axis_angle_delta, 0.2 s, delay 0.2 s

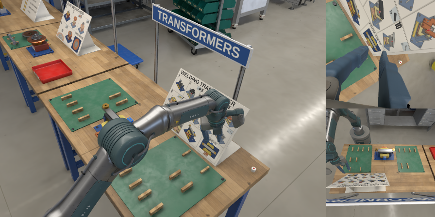R 778 53 150, 33 5 -94, 74 -64 22, 32. Base. Camera 114 -413 929, 48 61 -63, 81 -59 4

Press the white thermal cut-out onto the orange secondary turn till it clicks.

position: 5.9 -7.6 -2.7; rotation: 0.41 -0.30 -0.86 17.2
base: 0.0 0.0 0.0
